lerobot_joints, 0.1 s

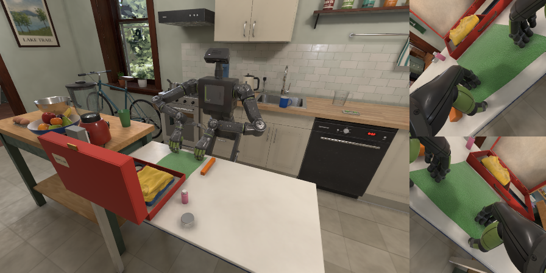R joints 67 37 -91 111 31 -68 75, 480 -86 815, 2 1 -100, 98 18 2, 42, tips 14 17 124, 21 75 125, 4 74 126, -13 75 122, -28 76 109. L joints 50 35 -70 110 25 -75 60, 486 86 816, 3 -1 -100, -98 18 -3, 43, tips 15 -16 125, 21 -75 125, 4 -74 125, -12 -75 122, -28 -77 109. Torso joints 399. Base. Camera 1374 561 1469, -80 -40 -45, -45 89 1
{"right_j1.pos": 67.2, "right_j2.pos": 37.4, "right_j3.pos": -91.5, "right_j4.pos": 110.9, "right_j5.pos": 30.6, "right_j6.pos": -68.3, "right_j7.pos": 74.6, "right_grip.pos": 44, "right_thumb_x.pos": 14.4, "right_thumb_y.pos": 17.0, "right_thumb_z.pos": 124.5, "right_index_x.pos": 20.7, "right_index_y.pos": 74.5, "right_index_z.pos": 125.2, "right_middle_x.pos": 3.6, "right_middle_y.pos": 74.3, "right_middle_z.pos": 125.6, "right_ring_x.pos": -12.8, "right_ring_y.pos": 75.1, "right_ring_z.pos": 121.7, "right_little_x.pos": -27.6, "right_little_y.pos": 76.3, "right_little_z.pos": 109.0, "left_j1.pos": 50.0, "left_j2.pos": 34.8, "left_j3.pos": -69.8, "left_j4.pos": 109.8, "left_j5.pos": 25.4, "left_j6.pos": -74.9, "left_j7.pos": 59.7, "left_grip.pos": 45, "left_thumb_x.pos": 14.7, "left_thumb_y.pos": -16.3, "left_thumb_z.pos": 124.5, "left_index_x.pos": 20.6, "left_index_y.pos": -75.0, "left_index_z.pos": 125.1, "left_middle_x.pos": 4.0, "left_middle_y.pos": -73.7, "left_middle_z.pos": 125.2, "left_ring_x.pos": -12.3, "left_ring_y.pos": -75.2, "left_ring_z.pos": 121.8, "left_little_x.pos": -27.5, "left_little_y.pos": -77.4, "left_little_z.pos": 109.5, "t1.pos": 399.1, "forward.pos": 0.0, "left.pos": 0.0, "turn_left.pos": 0.0}

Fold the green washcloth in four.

{"right_j1.pos": 67.1, "right_j2.pos": 37.3, "right_j3.pos": -91.6, "right_j4.pos": 110.5, "right_j5.pos": 30.2, "right_j6.pos": -68.1, "right_j7.pos": 74.7, "right_grip.pos": 34, "right_thumb_x.pos": 15.4, "right_thumb_y.pos": 22.2, "right_thumb_z.pos": 124.4, "right_index_x.pos": 20.7, "right_index_y.pos": 70.2, "right_index_z.pos": 125.2, "right_middle_x.pos": 3.6, "right_middle_y.pos": 68.5, "right_middle_z.pos": 125.6, "right_ring_x.pos": -12.8, "right_ring_y.pos": 70.2, "right_ring_z.pos": 121.7, "right_little_x.pos": -27.6, "right_little_y.pos": 71.1, "right_little_z.pos": 109.0, "left_j1.pos": 49.7, "left_j2.pos": 34.8, "left_j3.pos": -69.9, "left_j4.pos": 109.5, "left_j5.pos": 25.2, "left_j6.pos": -74.4, "left_j7.pos": 59.7, "left_grip.pos": 25, "left_thumb_x.pos": 14.8, "left_thumb_y.pos": -21.9, "left_thumb_z.pos": 124.6, "left_index_x.pos": 20.6, "left_index_y.pos": -71.1, "left_index_z.pos": 125.1, "left_middle_x.pos": 4.0, "left_middle_y.pos": -69.5, "left_middle_z.pos": 125.2, "left_ring_x.pos": -12.3, "left_ring_y.pos": -70.3, "left_ring_z.pos": 121.8, "left_little_x.pos": -27.5, "left_little_y.pos": -73.6, "left_little_z.pos": 109.5, "t1.pos": 398.9, "forward.pos": 0.0, "left.pos": 0.1, "turn_left.pos": 0.0}
